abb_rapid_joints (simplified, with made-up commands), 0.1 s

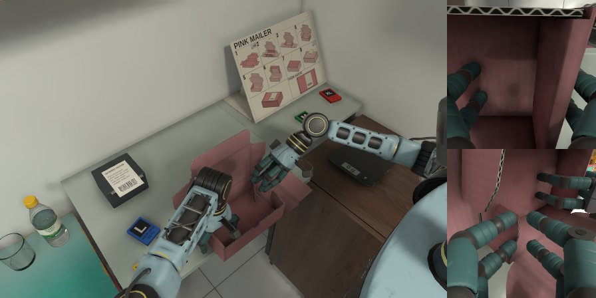R joints 8 52 -17 110 91 -66 -64, 447 -174 926, 20 73 -66, 1 67 74, 10, tips 19 -13 131, 19 13 131, -19 13 131, -19 -13 132. L joints 68 15 -86 85 67 -86 -26, 452 6 867, 2 0 -100, 11 99 1, 83, tips 19 49 131, 19 -50 131, -19 -49 131, -19 49 131. Torso joints 729. Base. Camera 135 288 1639, 49 -49 -72, -72 -70 -1
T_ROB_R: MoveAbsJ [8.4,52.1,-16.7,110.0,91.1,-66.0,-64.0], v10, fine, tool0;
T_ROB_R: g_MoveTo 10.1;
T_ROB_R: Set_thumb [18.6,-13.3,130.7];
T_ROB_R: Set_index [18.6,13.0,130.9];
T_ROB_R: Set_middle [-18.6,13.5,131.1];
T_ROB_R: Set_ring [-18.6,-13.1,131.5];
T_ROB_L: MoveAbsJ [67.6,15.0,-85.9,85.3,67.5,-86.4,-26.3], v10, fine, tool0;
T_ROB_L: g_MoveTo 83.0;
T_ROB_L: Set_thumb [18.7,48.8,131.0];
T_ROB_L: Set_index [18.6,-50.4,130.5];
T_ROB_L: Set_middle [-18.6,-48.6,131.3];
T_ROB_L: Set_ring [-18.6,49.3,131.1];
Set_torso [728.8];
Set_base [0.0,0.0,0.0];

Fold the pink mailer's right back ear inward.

T_ROB_R: MoveAbsJ [-1.6,59.4,-3.7,108.1,105.5,-69.1,-57.1], v600, fine, tool0;
T_ROB_R: g_MoveTo 9.9;
T_ROB_R: Set_index [18.6,12.8,131.2];
T_ROB_R: Set_middle [-18.6,14.3,131.4];
T_ROB_R: Set_ring [-18.6,-12.9,131.5];
T_ROB_L: MoveAbsJ [67.4,12.2,-87.7,81.4,66.8,-87.6,-26.7], v200, fine, tool0;
T_ROB_L: g_MoveTo 68.0;
T_ROB_L: Set_thumb [18.7,49.0,131.0];
T_ROB_L: Set_index [18.6,-42.1,131.6];
T_ROB_L: Set_middle [-18.6,-54.7,132.3];
T_ROB_L: Set_ring [-18.6,49.3,130.5];
Set_torso [727.5];
Set_base [0.0,-0.1,0.0];
